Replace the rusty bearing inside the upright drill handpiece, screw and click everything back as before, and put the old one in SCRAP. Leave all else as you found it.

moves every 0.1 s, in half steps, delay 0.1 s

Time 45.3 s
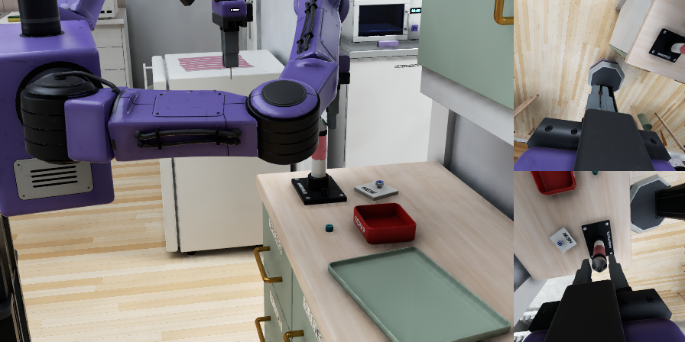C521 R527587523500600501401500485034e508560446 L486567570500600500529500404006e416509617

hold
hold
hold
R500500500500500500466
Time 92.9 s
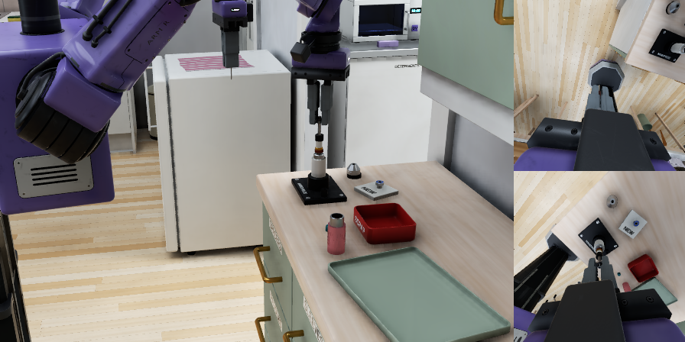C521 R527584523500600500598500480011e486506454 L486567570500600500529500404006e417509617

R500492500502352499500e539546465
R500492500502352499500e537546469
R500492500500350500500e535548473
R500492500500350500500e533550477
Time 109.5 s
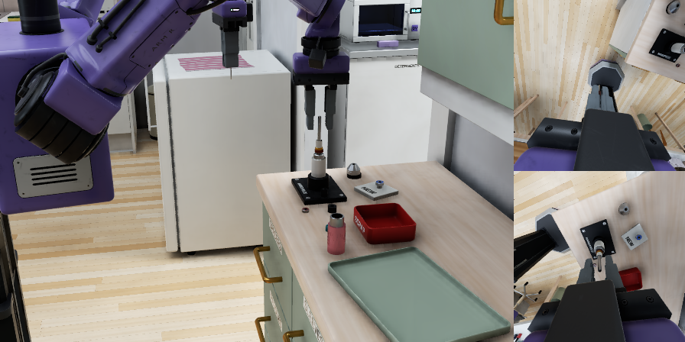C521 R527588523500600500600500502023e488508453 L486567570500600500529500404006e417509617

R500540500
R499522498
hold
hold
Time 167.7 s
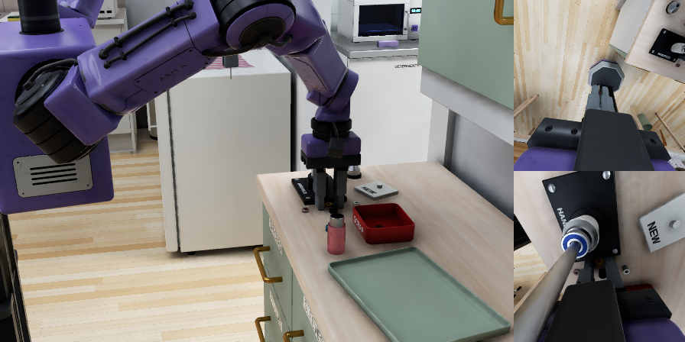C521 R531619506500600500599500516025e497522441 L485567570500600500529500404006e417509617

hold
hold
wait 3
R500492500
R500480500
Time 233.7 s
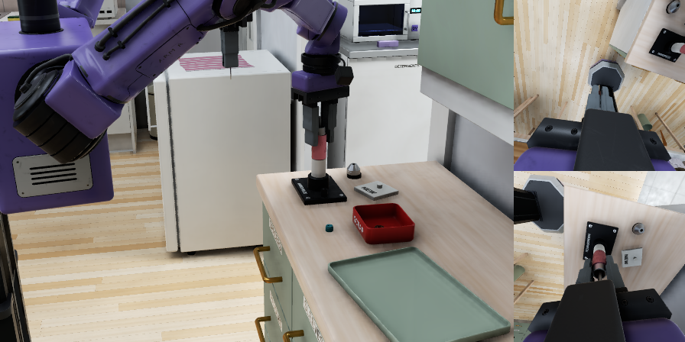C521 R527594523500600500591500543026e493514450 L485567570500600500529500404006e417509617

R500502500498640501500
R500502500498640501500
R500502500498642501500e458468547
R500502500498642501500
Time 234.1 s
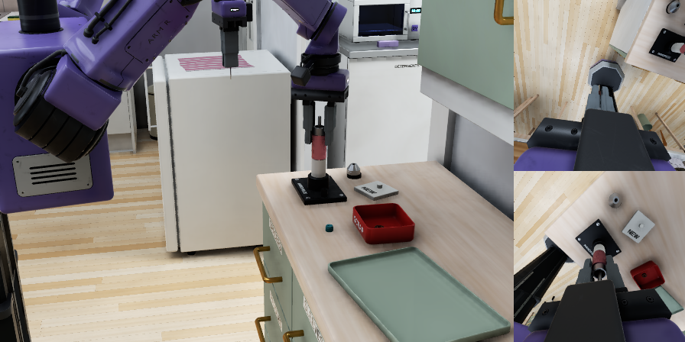C521 R527594523500600500592500461026e486506457 L485567570500600500529500404006e417508617

R500502500497642500500
R500502500499636498500
R500502500499618498500e465486544
R500502500500592500500
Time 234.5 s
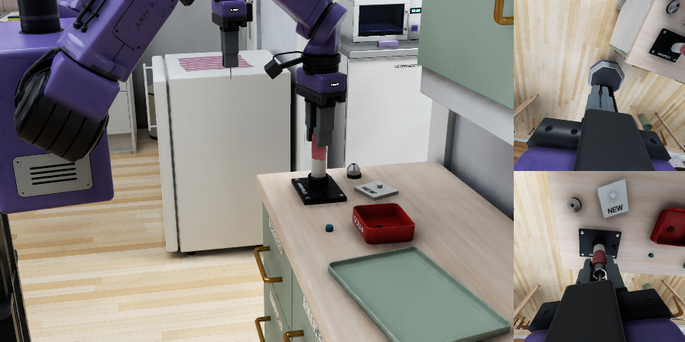C521 R527594523500600500533500406026e478502466 L485567570500600500529500404006e417509617

R500502500500556500500
R500500500500528500500
hold
R500500500
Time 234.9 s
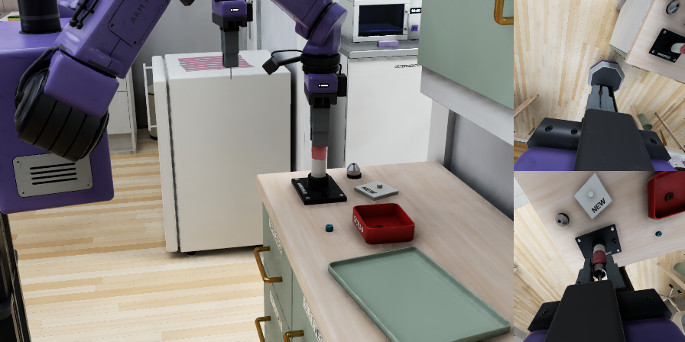C521 R527594523500600500501500400026e475500470 L486567570500600500529500404006e417509617

hold
R500500500500506500500
R500500500500532500500
R500500500500558500500
R500500500500568500500
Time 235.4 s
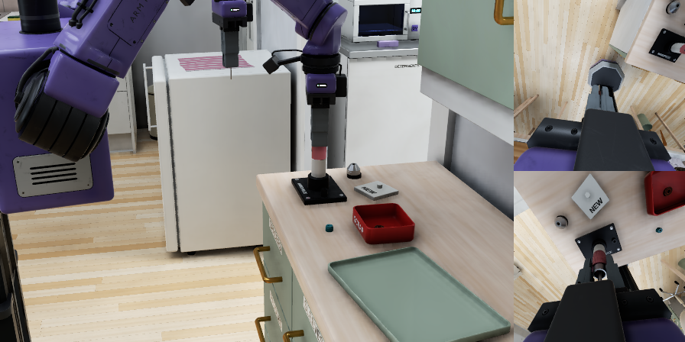C521 R527594523500600500492500400026e474500470 L486567570500600500529500404006e417509617

R500500500500560500500
R500500500500538500500
hold
R500500500500506500500
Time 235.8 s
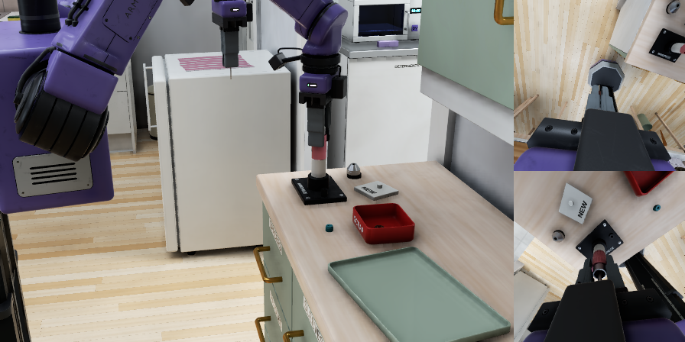C521 R527594523500600500461500408026e471500474 L485567570500600500529500404006e417509617

hold
hold
R500500500500456500510
R500500500500410500508
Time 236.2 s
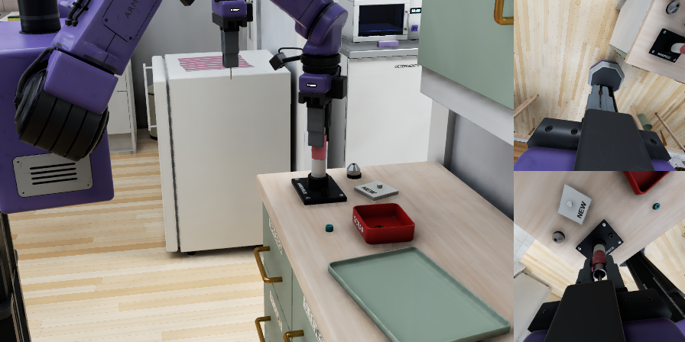C521 R527594523500600500461500408026e471500475 L486567570500600500529500404006e417509617

R500500500500376500500
R502500499500366500500
R502500499500364500500
R500500500500368500500e546522448
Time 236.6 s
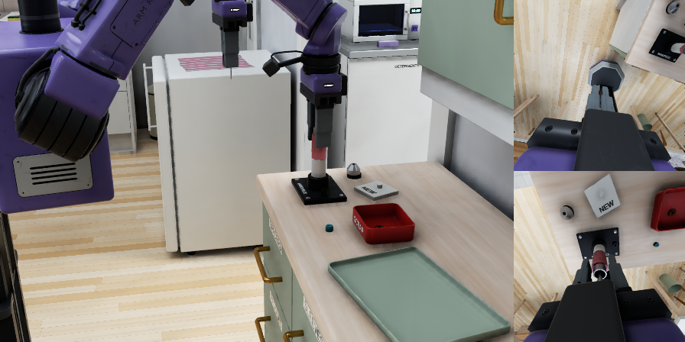C521 R527594523500600500531500405034e476501468 L486567570500600500529500404006e417509617

R500500500500388500500
R500498500500412500466
R500500500500448500500
hold
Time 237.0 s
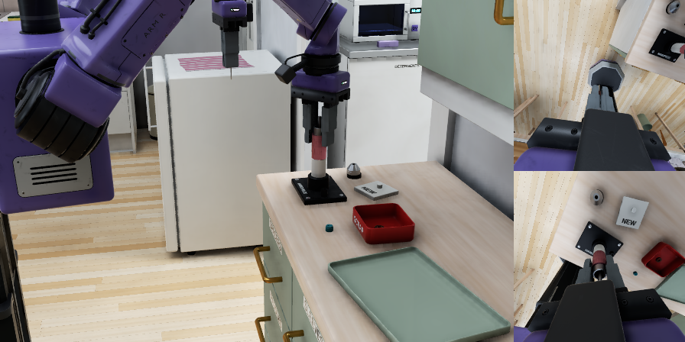C521 R527594523500600500582500442026e483504461 L486567570500600500529500404006e417509617

R500500500500492500500
R500500500500504500500
R500500500500540500500
R500500500500578500500
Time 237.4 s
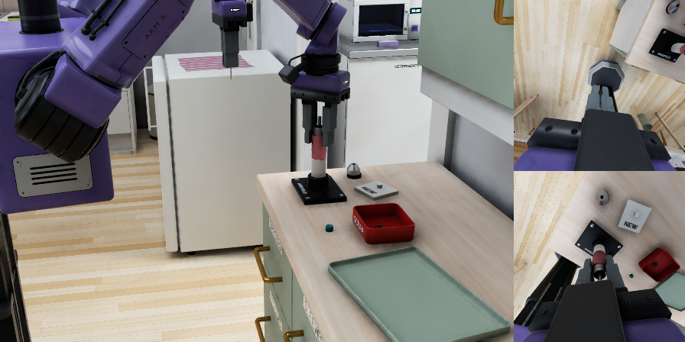C521 R527594523500600500584500446026e484505460 L486567570500600500529500404006e417509617

R500500500500590500500
R500500500500578500500
R500500500500550500500
hold
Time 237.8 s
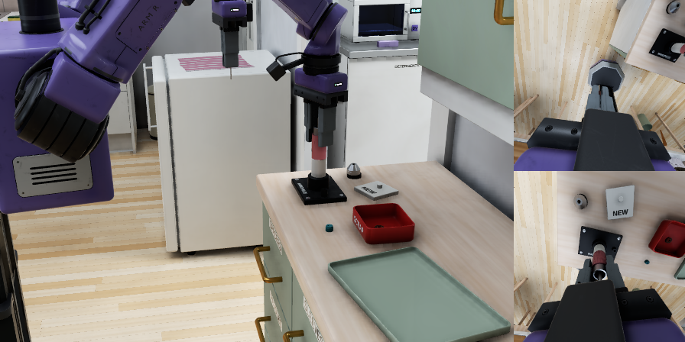C521 R527594523500600500551500414027e479502464 L486567570500600500529500404006e417509617

hold
hold
hold
R500500500500502500511
hold
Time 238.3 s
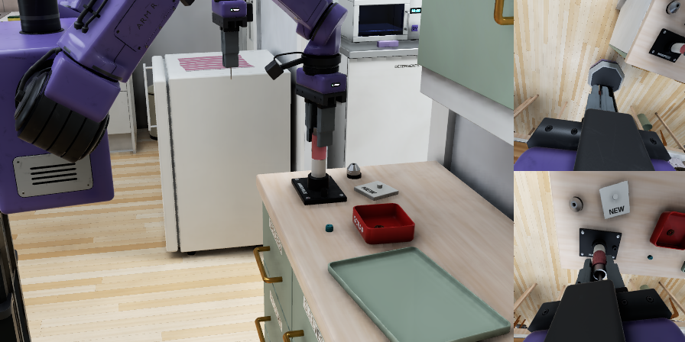C521 R527594523500600500545500411026e478502466 L486567570500600500529500404006e417509617

hold
hold
R500492500500498500500
R500478500500492500500
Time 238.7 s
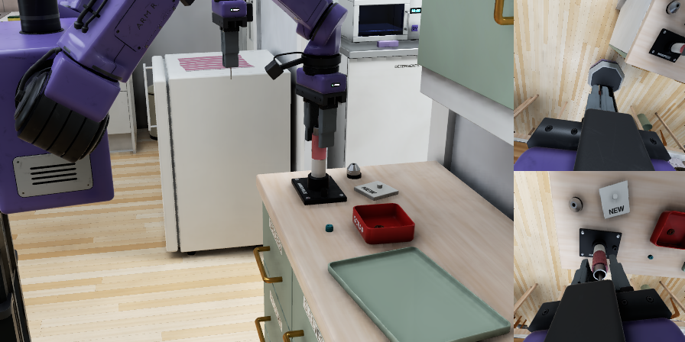C521 R527594523500600500544500410037e478502466 L486567570500600500529500404006e417509617

R500456500500484500500e498492481
R500436500500476500500e495490474
R499416498500472500500
R499396498500468500500
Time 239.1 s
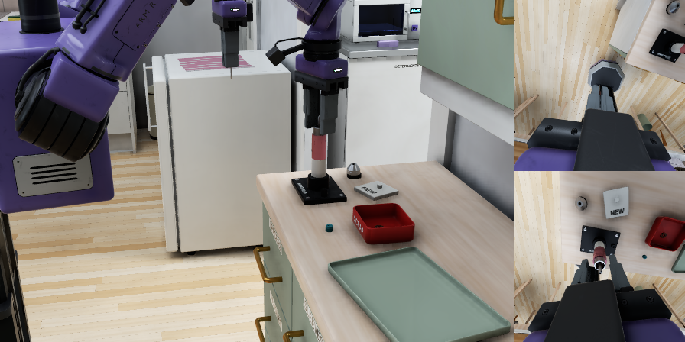C521 R527586523500600500553500415037e478501463 L486567570500600500529500404006e417508617

R501392502500468500500
R505404506500468500500
R511434512500466500508
R519470518500464500500
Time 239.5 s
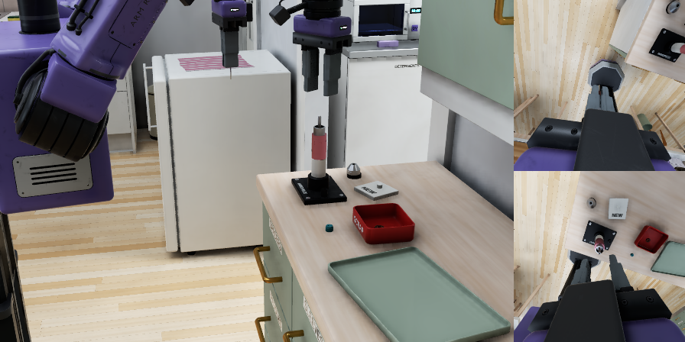C521 R528569523500600500568500427037e475498459 L485567570500600500529500404006e417509617

R529512526498460501500
R538550534498458501500
R543580540500458500500
R545598543500458500500
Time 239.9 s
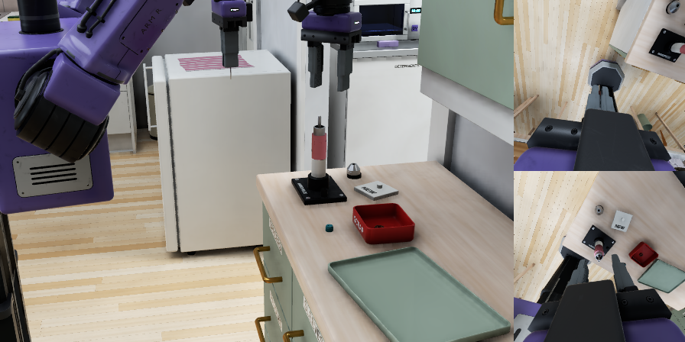C521 R533571528499600500584500445045e480502463 L485567570500600500529500404006e417509617

R547606545502458499500
R548610544502458499500e554582542
R544610542502456499500e549586541
R541608537502456499500e542586539
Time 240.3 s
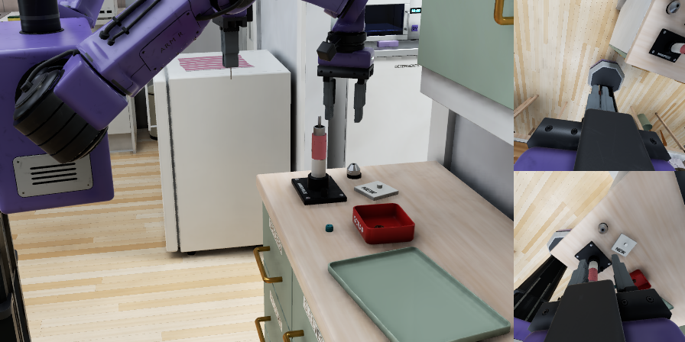C521 R541589536499600500595501468045e489514470 L485567570500600500529500404006e417509617

R533598533502458499500e531578534
R526582525500464497500e523566528
R518564517500470497500
R509546508500476497500
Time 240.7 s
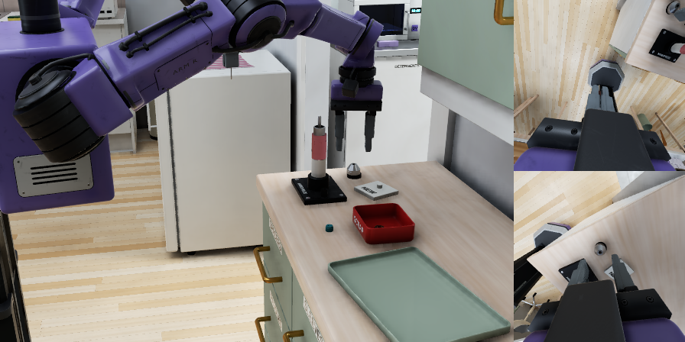C521 R546605541499600499600501492045e496529477 L486567570500600500529500404006e417509617

R502530503502482499500
hold
hold
hold
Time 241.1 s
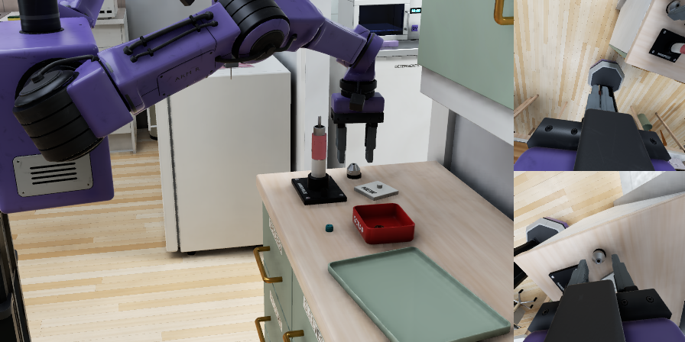C521 R547610542500600500600500502045e497533478 L486567570500600500529500404006e417508617

R500500500
hold
R500502500
R500508500
R500516500
R500524500
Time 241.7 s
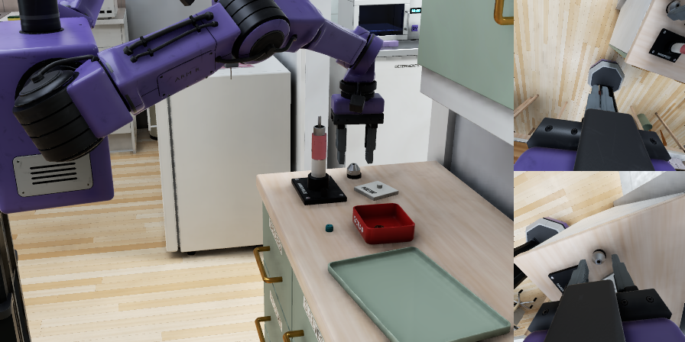C521 R547611542500600500600500502045e497533478 L486567570500600500529500404006e417508617

R500528500
R500530500
R500528500
R500522500
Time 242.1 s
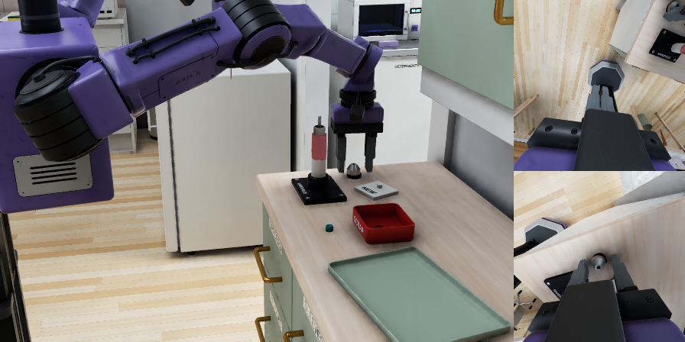C521 R547616542500600500600500502045e498535478 L486567570500600500529500404006e417508617

R500514500
hold
R499502498500500500460
R499500498500500500460
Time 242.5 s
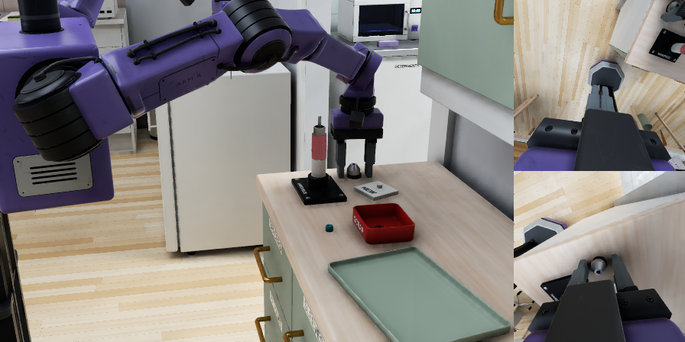C521 R547618542500600500600500502044e498537479 L486567570500600500529500404006e417508617

R500500500500500500469
R500500500
R500494500
R500482500
R500462500
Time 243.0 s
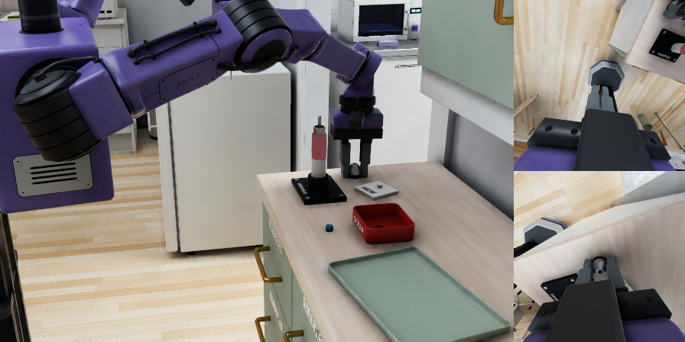C521 R547618542500600500600500502027e498537479 L486567570500600500529500404006e417508617

R500442500
R496420498500492500500
R491402492500476500500
R481390484500448500500
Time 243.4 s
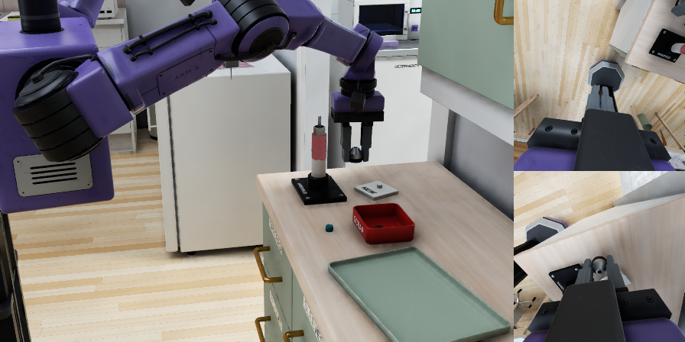C521 R547607542500600500600500504027e497532478 L486567570500600500529500404006e417508617

R472386473498418501500
R459386463498394501500e494446429
R448392451498382501500e495450414
R439404443500378500500e496458402
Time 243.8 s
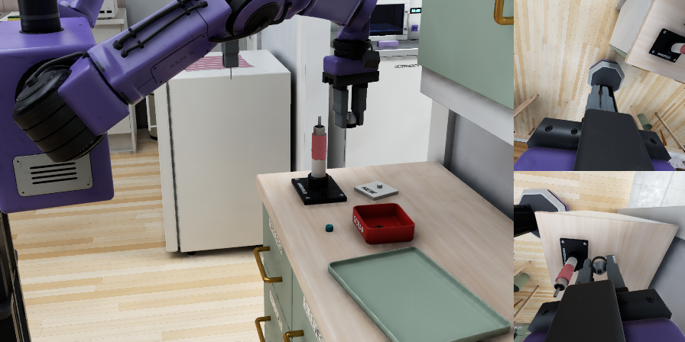C521 R542588537500600500586500551027e495522470 L486567570500600500529500404006e417508618

R437420440500376500500
R442448443498378501500
R449480453498380501500
R462512463498394501500
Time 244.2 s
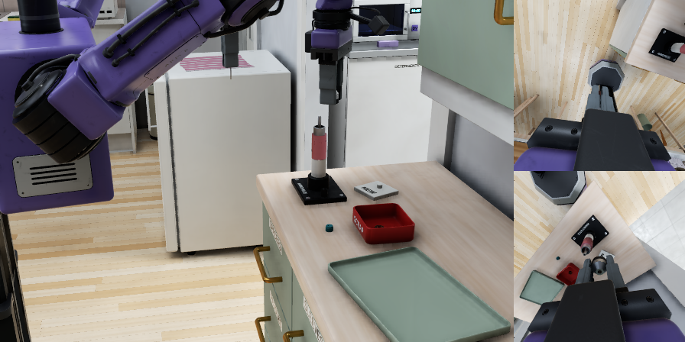C521 R532575527501600500530500595027e494516453 L485567569500600500529500404006e417509618

R475534476498420501500e520534457
R485546486498450501500
R492548493
R498540497
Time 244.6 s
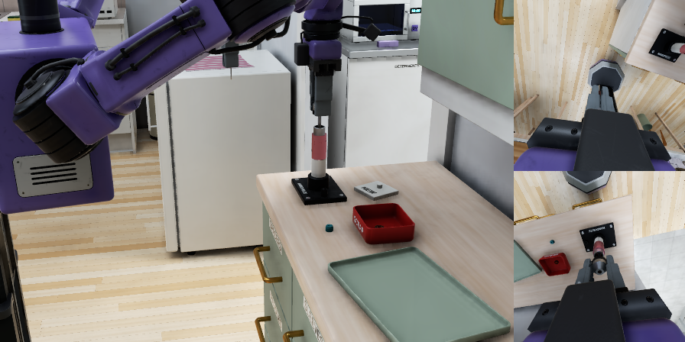C521 R527581523500600500485500599027e497521445 L486567570500600500529500404006e417509617

hold
hold
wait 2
R500502500
hold
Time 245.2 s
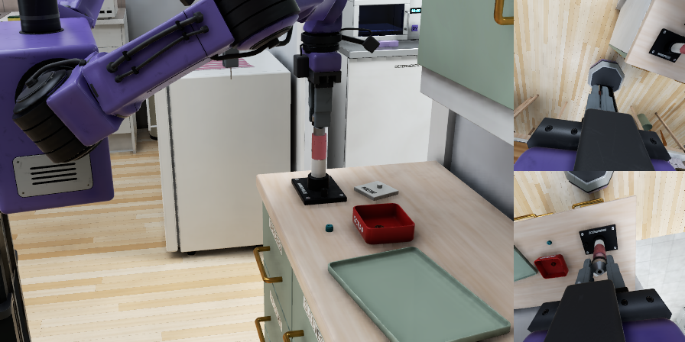C521 R527585523500600499484501599027e499523444 L486567570500600500529500404006e417509617

R498504501
R498506501
R500508500
R500508500
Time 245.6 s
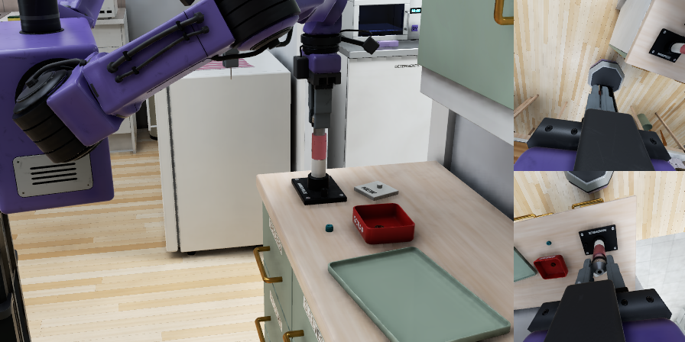C521 R527586523500600499484501599027e499523444 L486567570500600500529500404006e417509617

R500506500
hold
hold
hold
R499502498
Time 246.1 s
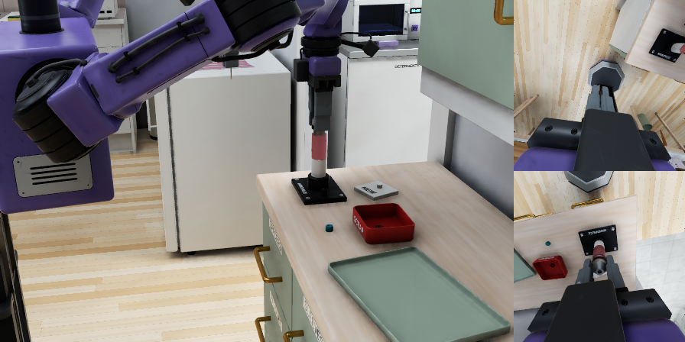C521 R527587523500600500484500599027e499523444 L486567570500600500529500404006e417509617

R499504498
R500506500
R500508500
R500510500
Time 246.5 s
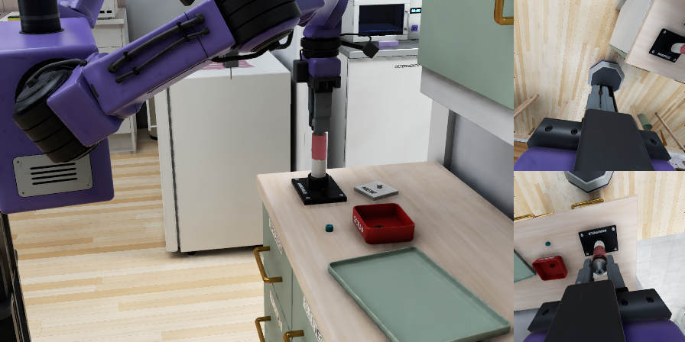C521 R527587523500600500484500599027e499524444 L486567570500600500529500404006e417509617

R500510500
R500508500
R500506500
hold
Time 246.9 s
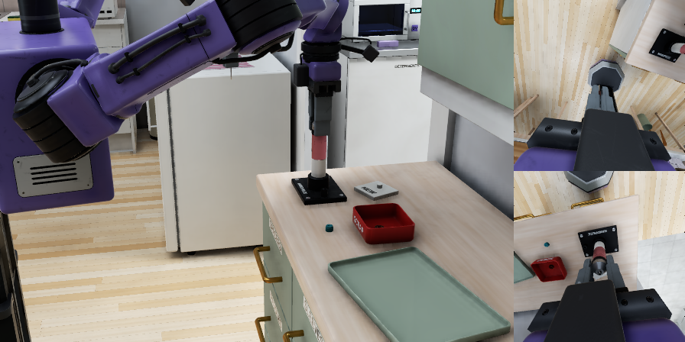C521 R527589523500600499484501599027e499524444 L486567570500600500529500404006e417509617

hold
hold
R500502500500500500510
R500502500500500500509
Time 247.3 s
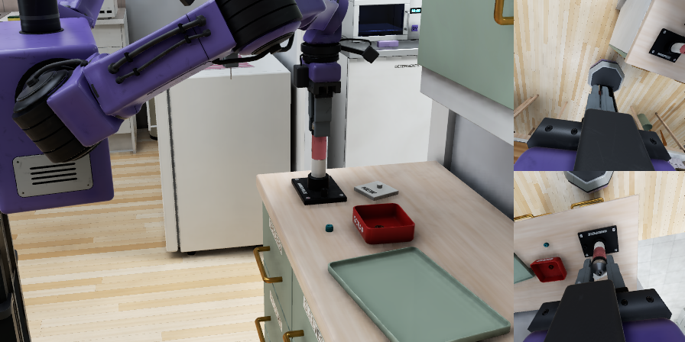C521 R527589523500600500484500599028e499524444 L486567570500600500529500404006e417509617

hold
hold
R500496500500472500500
R500492500500426500500
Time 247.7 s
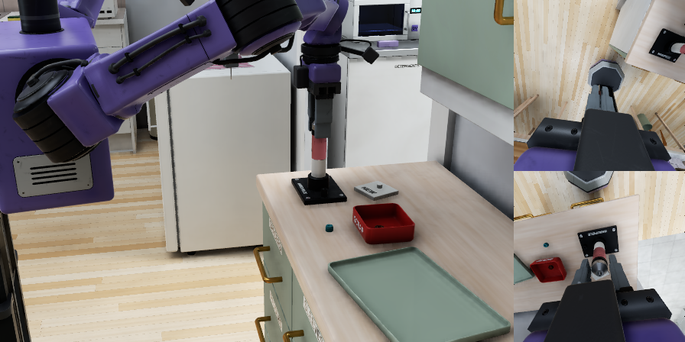C521 R527589523500600499483500599036e499524444 L486567570500600500529500404006e417509617

R500490500500384500500e519542488
R500490500500362500500
R500490500500354500500
R500488500500352500500
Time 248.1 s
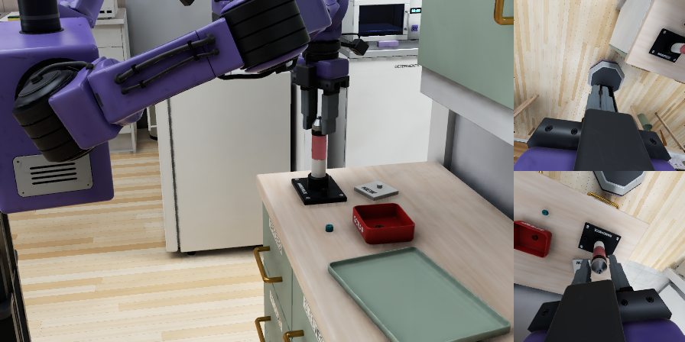C521 R527588523500600500426500567036e502530443 L486567570500600500529500404006e417509617

R500490500500364500500e515544496
R500494500500388500500e512540496
R499498498500424500464
R502500499500460500500
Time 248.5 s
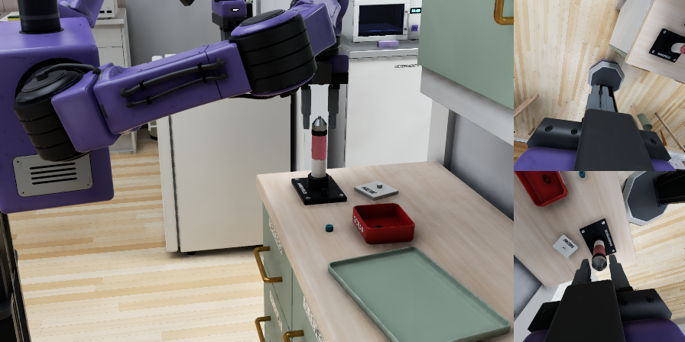C521 R527586523500600500400500497036e504537442 L485567570500600500529500404006e417509618

R500500500
hold
R500502500500498500500
hold
R500504500500524500500
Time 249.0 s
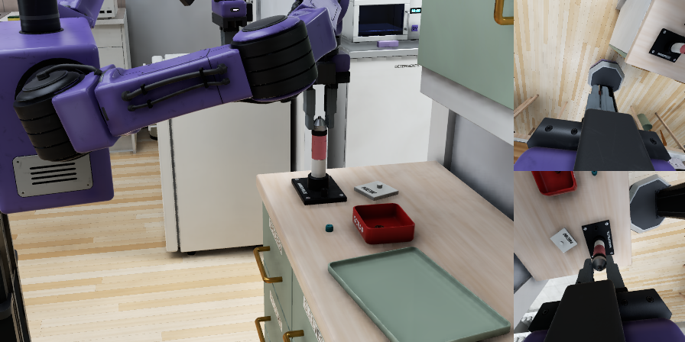C521 R527586523500600500401500486026e505539442 L485567570500600500529500404006e417509617

R500504500500572500500
R500504500500616500500e488464501
R500504500500640500500
R500504500500648500500
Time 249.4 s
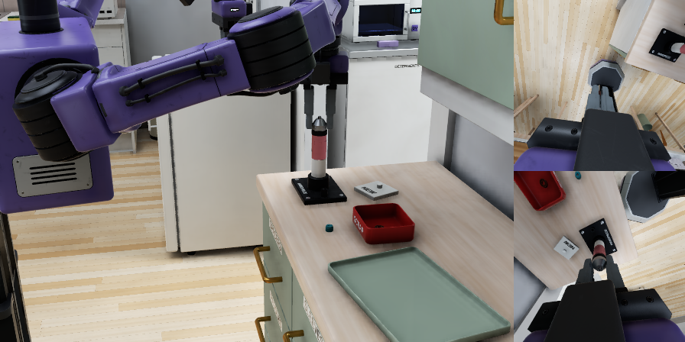C521 R527586523500600500402500519026e504535442 L485567570500600500529500404006e417509617

R500504500500650500500e480450507
R500504500500650500500
R500504500500650500500
R500504500501650502500e474450515
